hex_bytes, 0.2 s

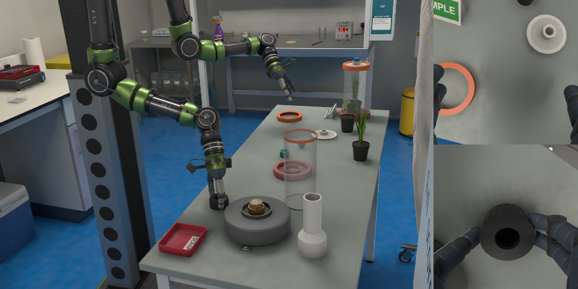R -44 672 1195, 0 100 0, -20 0 98, 48, tips 0 -32 144, 12 32 146, -12 33 146. L 266 550 1811, 46 88 -11, -19 -2 -98, 126, tips 0 75 145, 12 -74 147, -12 -74 147. Camera 695, -3 38 92, 100 7 0

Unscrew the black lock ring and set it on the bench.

8077FE805800800800BBA8006BA8878008F28538008F9852800800800800800800000800800800800800800800800800
